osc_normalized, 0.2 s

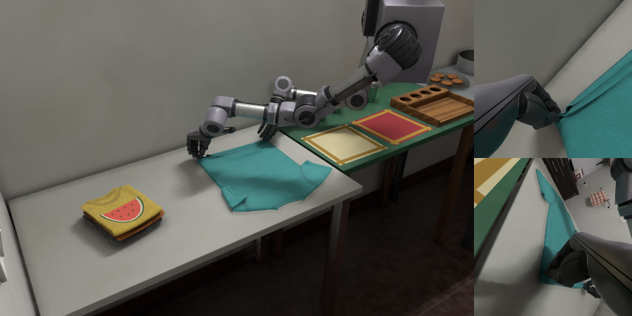R 447 -40 823, 45 13 -88, -22 97 3, 0, tips 12 45 123, 20 45 124, 5 49 127, -11 47 122, -28 48 109. L 690 131 828, 17 7 -98, -59 81 -5, 0, tips 13 -40 125, 21 -51 126, 5 -49 126, -11 -47 122, -28 -49 109. Base. Camera 320 1555 1703, 13 -84 -52, -99 -15 -2

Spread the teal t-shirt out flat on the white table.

[0.000, 0.000, 0.000, 0.000, 0.000, 0.000, 1.00, 0.000, 0.000, 0.000, 0.000, 0.000, 0.000, 0.000, 0.000, 0.000, 0.000, 0.000, 0.000, 0.000, 0.000, 0.000, 0.000, 0.000, 0.000, 0.000, 0.000, 0.000, 0.99, 0.000, 0.000, 0.000, 0.000, 0.000, 0.000, 0.000, 0.000, 0.000, 0.000, 0.000, 0.000, 0.000, 0.000, 0.000, 0.000, 0.000, 0.000]
